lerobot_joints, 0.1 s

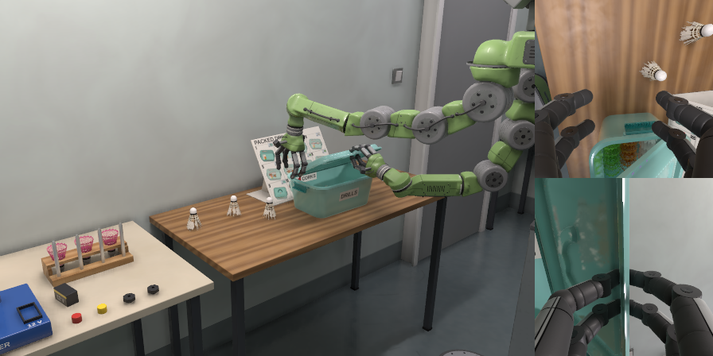R joints -34 2 10 77 -99 -58 123, 631 -35 264, 93 -21 29, -29 6 96, 0, tips 19 -7 145, 18 8 143, -18 7 143, -18 -7 145. L joints 4 58 16 27 147 111 -53, 746 237 231, 17 -4 -98, 96 -22 18, 65, tips 19 41 146, 18 -41 147, -18 -40 146, -18 40 147. Torso joints 775. Base. Camera -330 1610 791, 62 -72 -32, -76 -65 -1
{"right_j1.pos": -34.3, "right_j2.pos": 1.8, "right_j3.pos": 10.2, "right_j4.pos": 76.5, "right_j5.pos": -98.8, "right_j6.pos": -58.2, "right_j7.pos": 123.1, "right_grip.pos": 0, "right_thumb_x.pos": 18.6, "right_thumb_y.pos": -6.6, "right_thumb_z.pos": 144.6, "right_index_x.pos": 18.4, "right_index_y.pos": 7.5, "right_index_z.pos": 142.6, "right_middle_x.pos": -18.4, "right_middle_y.pos": 7.1, "right_middle_z.pos": 142.7, "right_ring_x.pos": -18.4, "right_ring_y.pos": -6.9, "right_ring_z.pos": 145.1, "left_j1.pos": 4.5, "left_j2.pos": 58.1, "left_j3.pos": 15.7, "left_j4.pos": 26.9, "left_j5.pos": 147.1, "left_j6.pos": 110.6, "left_j7.pos": -52.8, "left_grip.pos": 52, "left_thumb_x.pos": 18.8, "left_thumb_y.pos": 40.9, "left_thumb_z.pos": 146.5, "left_index_x.pos": 18.4, "left_index_y.pos": -40.6, "left_index_z.pos": 146.6, "left_middle_x.pos": -18.4, "left_middle_y.pos": -40.4, "left_middle_z.pos": 146.4, "left_ring_x.pos": -18.4, "left_ring_y.pos": 40.4, "left_ring_z.pos": 146.6, "t1.pos": 774.7, "forward.pos": 0.0, "left.pos": 0.0, "turn_left.pos": 0.0}

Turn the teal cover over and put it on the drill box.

{"right_j1.pos": -35.9, "right_j2.pos": 3.6, "right_j3.pos": 5.7, "right_j4.pos": 72.1, "right_j5.pos": -103.7, "right_j6.pos": -64.9, "right_j7.pos": 133.8, "right_grip.pos": 0, "right_thumb_x.pos": 18.6, "right_thumb_y.pos": -1.0, "right_thumb_z.pos": 141.8, "right_index_x.pos": 18.4, "right_index_y.pos": -0.2, "right_index_z.pos": 139.0, "right_middle_x.pos": -18.4, "right_middle_y.pos": -1.5, "right_middle_z.pos": 138.1, "right_ring_x.pos": -18.4, "right_ring_y.pos": 2.1, "right_ring_z.pos": 141.6, "left_j1.pos": 4.5, "left_j2.pos": 58.2, "left_j3.pos": 15.6, "left_j4.pos": 26.9, "left_j5.pos": 147.2, "left_j6.pos": 110.6, "left_j7.pos": -52.8, "left_grip.pos": 52, "left_thumb_x.pos": 18.8, "left_thumb_y.pos": 40.5, "left_thumb_z.pos": 146.5, "left_index_x.pos": 18.4, "left_index_y.pos": -40.4, "left_index_z.pos": 146.6, "left_middle_x.pos": -18.4, "left_middle_y.pos": -40.7, "left_middle_z.pos": 146.4, "left_ring_x.pos": -18.4, "left_ring_y.pos": 40.3, "left_ring_z.pos": 146.6, "t1.pos": 774.7, "forward.pos": 0.0, "left.pos": 0.0, "turn_left.pos": 0.0}
